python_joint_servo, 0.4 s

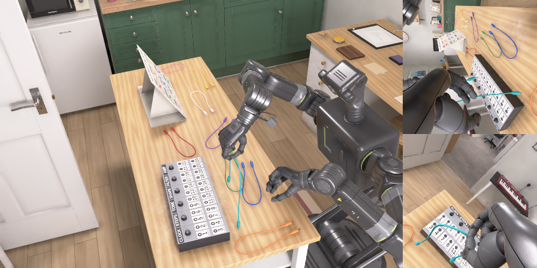R joints 133 13 -86 79 89 -86 58, 539 30 321, 0 0 -100, 98 18 0, 0, tips 18 41 106, 20 49 106, 7 45 63, -10 43 56, -22 42 51. L joints 104 67 -61 121 109 -62 -57, 459 171 257, 67 -14 -73, 20 98 0, 24, tips 15 -27 124, 24 -66 125, 6 -66 126, -10 -40 66, -22 -39 60. Torso joints 175. Base. Camera 887 928 1213, -20 -75 -63, -95 31 -6
right.servo_j([2.322, 0.223, -1.508, 1.387, 1.545, -1.499, 1.015])
right.gripper.move(0.000)
right.move_thumb(0.018, 0.041, 0.106)
right.move_index(0.020, 0.049, 0.106)
right.move_middle(0.007, 0.045, 0.063)
right.move_ring(-0.010, 0.043, 0.056)
right.move_little(-0.022, 0.042, 0.051)
left.servo_j([1.812, 1.163, -1.061, 2.113, 1.905, -1.080, -0.995])
left.gripper.move(0.024)
left.move_thumb(0.015, -0.027, 0.124)
left.move_index(0.024, -0.066, 0.125)
left.move_middle(0.006, -0.066, 0.126)
left.move_ring(-0.010, -0.040, 0.066)
left.move_little(-0.022, -0.039, 0.060)
torso.move(0.175)
base.move(0.000, 0.000, 0.000)

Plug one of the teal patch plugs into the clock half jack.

right.servo_j([2.312, 0.226, -1.513, 1.400, 1.536, -1.491, 1.024])
right.move_thumb(0.021, 0.061, 0.091)
right.move_index(0.024, 0.032, 0.093)
right.move_ring(-0.011, 0.043, 0.056)
right.move_little(-0.021, 0.041, 0.051)
left.servo_j([1.654, 1.143, -1.167, 2.220, 1.720, -0.862, -1.023])
left.gripper.move(0.025)
left.move_thumb(0.015, -0.027, 0.125)
left.move_index(0.023, -0.066, 0.126)
left.move_middle(0.006, -0.067, 0.126)
left.move_little(-0.021, -0.040, 0.060)
